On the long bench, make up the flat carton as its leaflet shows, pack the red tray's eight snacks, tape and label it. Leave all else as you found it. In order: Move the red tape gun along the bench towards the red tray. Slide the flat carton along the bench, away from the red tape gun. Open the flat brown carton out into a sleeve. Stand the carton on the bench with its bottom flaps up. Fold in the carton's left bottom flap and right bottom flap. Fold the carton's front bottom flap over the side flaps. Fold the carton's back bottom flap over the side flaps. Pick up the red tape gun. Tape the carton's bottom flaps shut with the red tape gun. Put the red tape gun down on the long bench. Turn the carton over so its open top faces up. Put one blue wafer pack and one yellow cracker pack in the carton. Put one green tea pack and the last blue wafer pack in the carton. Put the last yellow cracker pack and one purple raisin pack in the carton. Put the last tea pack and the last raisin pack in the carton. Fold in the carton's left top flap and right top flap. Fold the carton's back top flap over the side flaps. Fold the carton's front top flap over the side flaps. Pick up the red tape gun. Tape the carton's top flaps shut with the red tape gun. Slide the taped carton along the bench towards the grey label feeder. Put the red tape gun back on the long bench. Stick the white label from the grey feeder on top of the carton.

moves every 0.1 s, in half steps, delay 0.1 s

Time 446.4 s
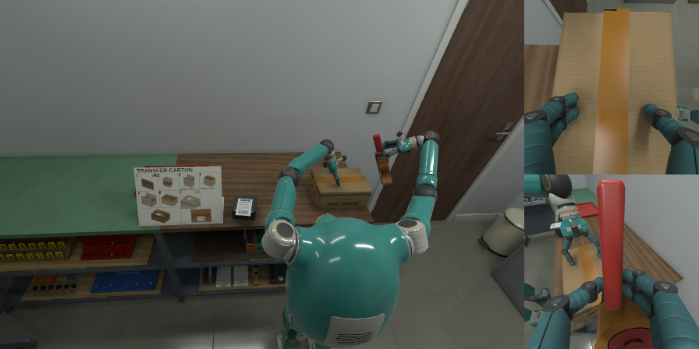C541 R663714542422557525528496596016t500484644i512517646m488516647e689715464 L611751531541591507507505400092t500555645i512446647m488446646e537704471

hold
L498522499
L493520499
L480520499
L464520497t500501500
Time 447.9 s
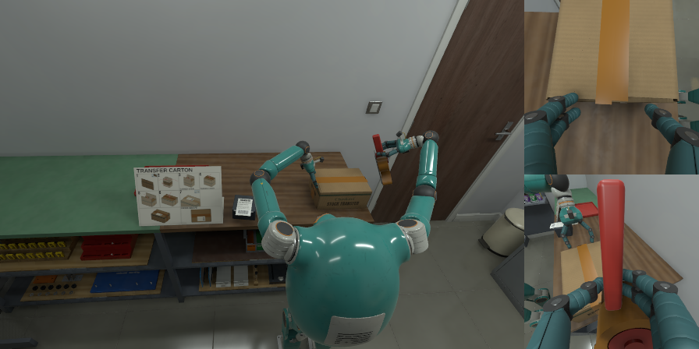C541 R663714542422557525528496596016t500484645i512517646m488516647e689716464 L579753528541591506507504400091t500556646i512446647m488448647e506707471

R496512499 L439498493m500498500
R494516498 L439502493
R493516499 L440502496m500498500
R493516499 L440502496
R494516498 L441502494
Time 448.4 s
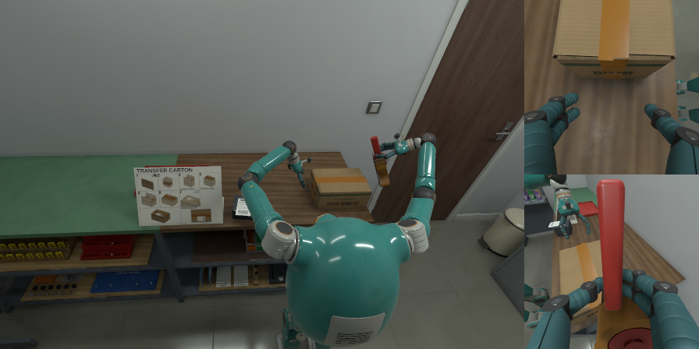C541 R661718542422557525528496596016t500484645i512517646m488516647e689719463 L563752527540591506507504400092t500555646i512446647m488447647e493708467

R494516498 L441502494e458496482
R494514501 L444502494e464494481
R494514501498498499500 L450502496e468500482
R494510498 L458500498e476500486
R494516498 L470504496
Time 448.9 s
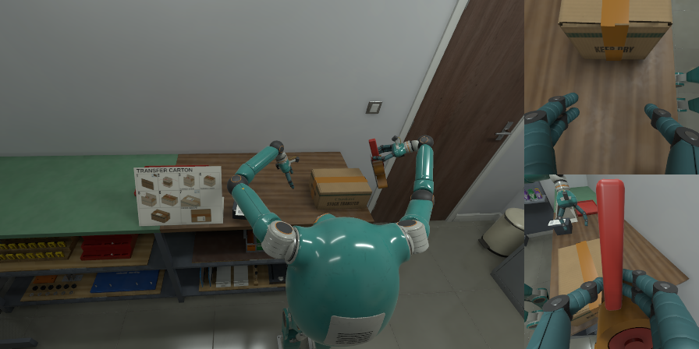C541 R660721542422557524527496596016t500484645i512517646m488516647e689722463 L547752526540591506507504400092t500555646i512446647m488446647e482707462

R496510499 L486484499
R497508500 L493468499
R497510500 L496452499
R496510499t500526487m500476488 L492440497
R496508499 L488432496
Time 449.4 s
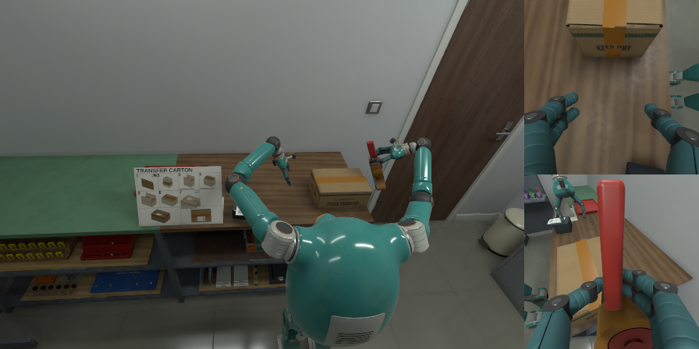C541 R658725542422557524527496596016t500484645i512517646m488516647e689725462 L544744525540591506507504400092t500555646i512446647m488446647e480705460

R498504499 L482434494
R498504499 L481438492
R498504499 L483446492
R497504500 L488458493
R497504500 L491468495
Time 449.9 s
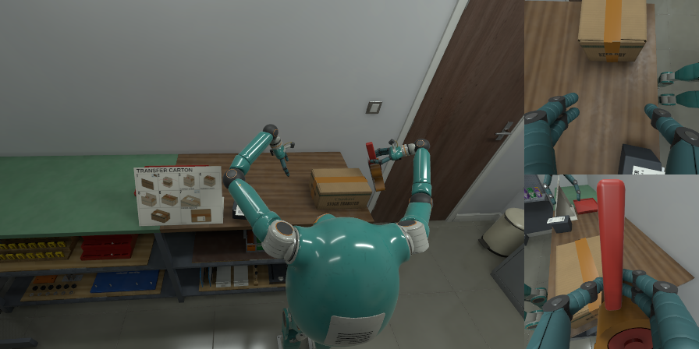C541 R658726541422557524527496596016t500484645i512517646m488516647e689726462 L539727523540591506507503400092t500555646i512446647m488446647e479697459

L494482498e498484496
hold
hold
hold
hold
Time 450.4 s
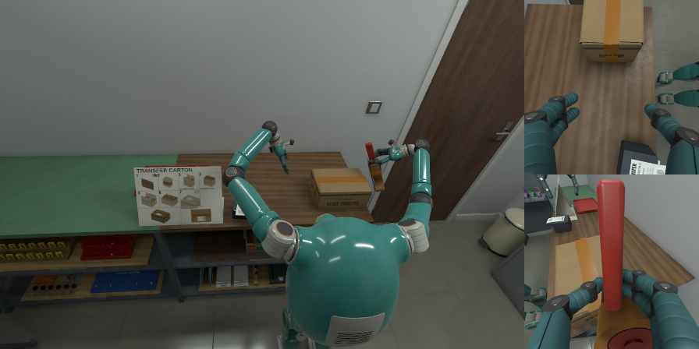C541 R657727542422558524527496596016t500484645i512517646m488516647e689727462 L538724523540591506507503400092t500555646i512446647m488446647e478693459

hold
R500500497
R498502496
hold
hold
hold
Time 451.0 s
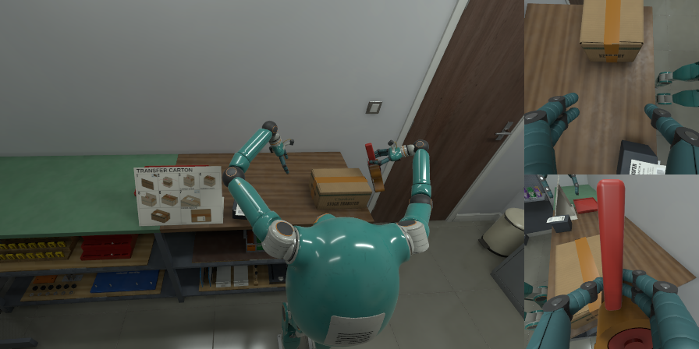C541 R657728541422558524527496596016t500484645i512517646m488516647e689728461 L539724523540591506507503400092t500555646i512446647m488446647e478694459

B500499500
B501496500
B501491500
B501487500
B502483501
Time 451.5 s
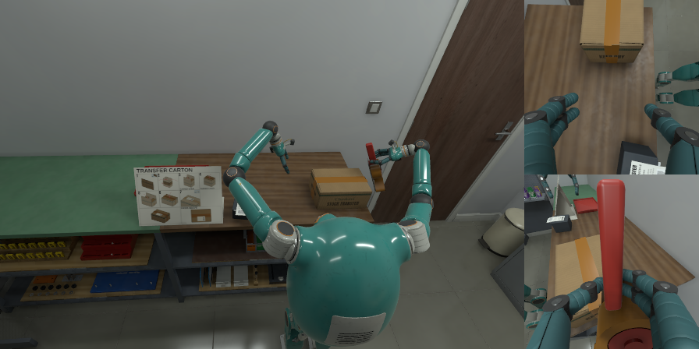C541 R658727541422558524527496596016t500484645i512517646m488516647e691727462 L540724523540591506507503400092t500555646i512446647m488446647e480694459

B503480501
B503476501
B503474500
B504471500
Rm500476487 B504468501
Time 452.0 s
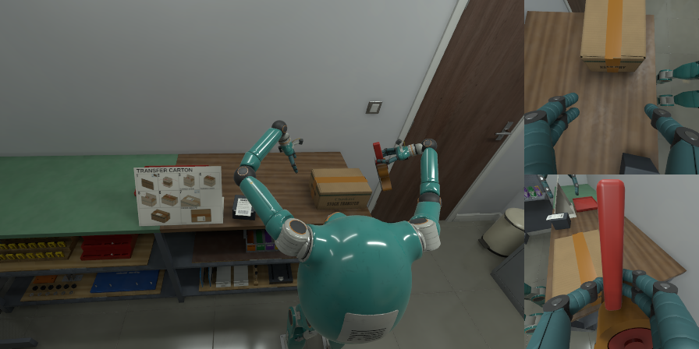C541 R670727544422558524526496596016t500484645i512517646m488516647e702728464 L551724526540591506507503400092t500555646i512446647m488446647e491694461

B504466501
B505465501
B505464501
B505463501
B504463501
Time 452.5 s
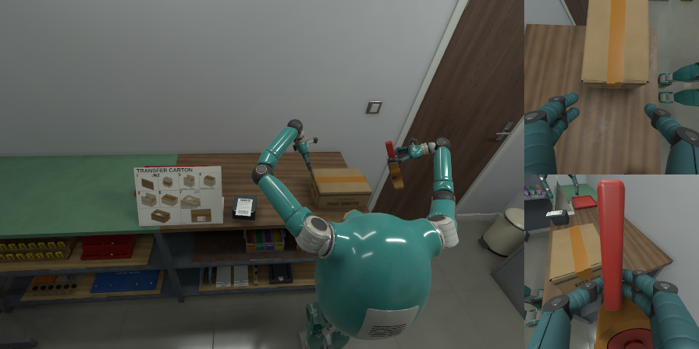C541 R688727548422558523526496596016t500484645i512517646m488516646e721727469 L570724529540591506508503400092t500555646i512446647m488446647e510694465

B504463501
B505463501
B505464501
B504466501
B504468501
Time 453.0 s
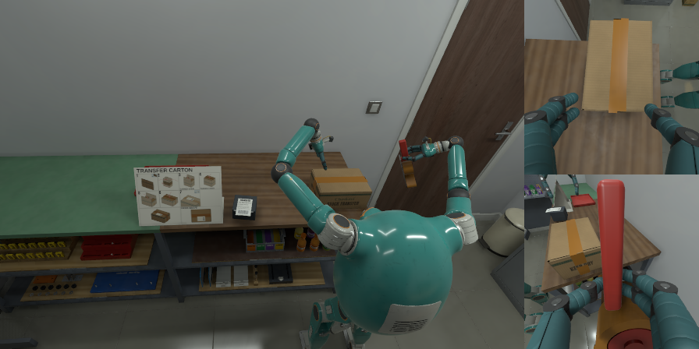C541 R708727553422557523526496597016t500484645i512517646m488516646e741727473 L590724533540591506508503400092t500555646i512446647m488446647e530694468

B504471500
B503473500
B503476501
B503479501
B502483500
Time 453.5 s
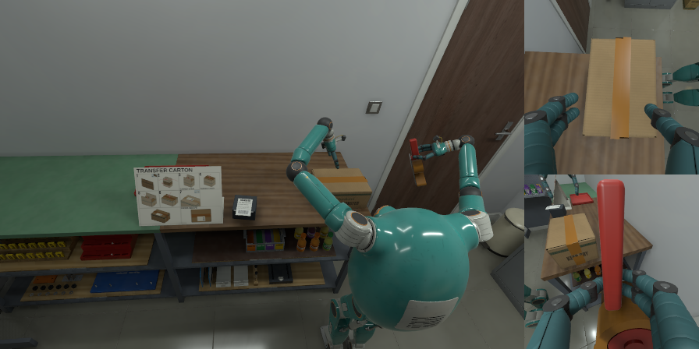C541 R724728556421557523525496597016t500484645i512517646m488516646e756727477 L605724537540591506508503400092t500555646i512446647m488446647e546694471

B502487500
B501490500
B501494500
hold
hold
